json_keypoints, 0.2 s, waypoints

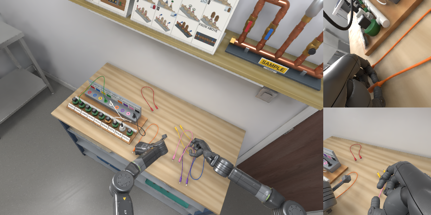R 578 40 1082, 6 68 -73, 100 -9 0, 7, tips 17 31 106, 18 64 108, 6 43 75, -10 40 66, -22 39 60. L 586 307 857, -14 10 -98, -35 -94 -5, 0, tips 18 -36 105, 19 -57 107, 6 -44 70, -10 -40 62, -21 -39 56. Base. Camera 159 230 2035, 56 0 -83, 16 -98 10
{"right": {"points": [570.8, -41.1, 1169.8, 564.5, 41.7, 1082.1, 591.8, 39.2, 1082.1], "thumb": [17.5, 31.0, 106.3], "index": [17.7, 63.6, 107.9], "middle": [6.4, 43.1, 74.5], "ring": [-9.6, 40.1, 66.2], "little": [-21.5, 38.7, 59.8]}, "left": {"points": [602.5, 294.9, 975.6, 582.1, 298.1, 857.0, 589.0, 316.8, 858.0], "thumb": [18.1, -35.6, 105.0], "index": [19.3, -56.6, 107.4], "middle": [6.2, -43.6, 69.9], "ring": [-9.7, -40.1, 62.2], "little": [-20.8, -39.1, 56.4]}, "base": [0.0, 0.0, 0.000]}

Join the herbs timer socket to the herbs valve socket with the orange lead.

{"right": {"points": [570.6, -41.5, 1169.9, 561.9, 41.6, 1082.3, 594.1, 38.7, 1082.2], "thumb": [17.4, 27.0, 106.3], "index": [17.7, 66.6, 107.9], "middle": [6.4, 43.6, 74.3], "ring": [-9.7, 40.2, 66.6], "little": [-20.9, 38.9, 59.7]}, "left": {"points": [602.4, 294.9, 985.6, 581.9, 297.6, 867.0, 589.2, 317.3, 868.0], "thumb": [19.0, -45.5, 100.0], "index": [20.8, -45.9, 101.9], "middle": [6.3, -43.6, 64.9], "ring": [-9.7, -40.6, 58.0], "little": [-20.8, -39.5, 53.4]}, "base": [-0.1, -0.4, 0.000]}
